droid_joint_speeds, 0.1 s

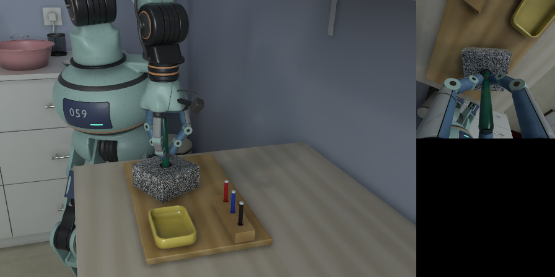R joints -40 36 101 -8 38 107, 371 333 98, 0 0 -100, 49 -87 0, 11, tips 0 -14 146, 12 7 146, -12 8 146. Torso joints 280. Base. Camera 1126 563 446, -91 -17 -38, -19 98 2

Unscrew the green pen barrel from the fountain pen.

[0.00, 0.00, 0.01, 0.00, -0.01, 0.00, 0.86, 0.000, -0.026, 0.002, 0.018, 0.012, 0.003, -0.016, 0.014, 0.002, 0.001, 0.000, 0.000, 0.00]
